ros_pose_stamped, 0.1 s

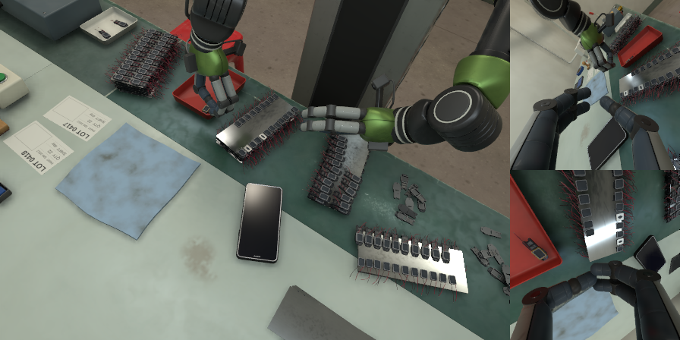R 247 -152 70, 19 35 -92, 20 90 38, 0, tips 0 -6 129, 12 3 131, -12 3 130. L 226 35 155, 36 -90 -26, -56 1 -83, 13, tips 0 16 146, 12 -14 146, -12 -14 146. Camera 637 151 621, -49 -25 -84, -56 82 9
right_pose: {position: {x: 0.2474, y: -0.1516, z: 0.0699}, orientation: {x: 0.119, y: 0.972, z: 0.187, w: 0.074}}
right_gripper: {position: 0.0000}
right_thumb: {thumb_x: 0.0000, thumb_y: -0.0064, thumb_z: 0.1290}
right_index: {index_x: 0.0115, index_y: 0.0033, index_z: 0.1307}
right_middle: {middle_x: -0.0115, middle_y: 0.0035, middle_z: 0.1303}
left_pose: {position: {x: 0.2257, y: 0.0352, z: 0.1555}, orientation: {x: 0.353, y: -0.710, z: 0.608, w: 0.048}}
left_gripper: {position: 0.0125}
left_thumb: {thumb_x: 0.0000, thumb_y: 0.0156, thumb_z: 0.1458}
left_index: {index_x: 0.0115, index_y: -0.0141, index_z: 0.1464}
left_middle: {middle_x: -0.0115, middle_y: -0.0141, middle_z: 0.1464}

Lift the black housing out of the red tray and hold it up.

right_pose: {position: {x: 0.2428, y: -0.1565, z: 0.0717}, orientation: {x: 0.075, y: 0.979, z: 0.178, w: 0.069}}
right_gripper: {position: 0.0003}
right_thumb: {thumb_x: 0.0000, thumb_y: -0.0053, thumb_z: 0.1285}
right_index: {index_x: 0.0115, index_y: 0.0016, index_z: 0.1298}
right_middle: {middle_x: -0.0115, middle_y: 0.0019, middle_z: 0.1294}
left_pose: {position: {x: 0.2255, y: 0.0353, z: 0.1556}, orientation: {x: 0.353, y: -0.710, z: 0.608, w: 0.048}}
left_thumb: {thumb_x: 0.0000, thumb_y: 0.0148, thumb_z: 0.1457}
left_index: {index_x: 0.0115, index_y: -0.0135, index_z: 0.1464}
left_middle: {middle_x: -0.0115, middle_y: -0.0135, middle_z: 0.1464}
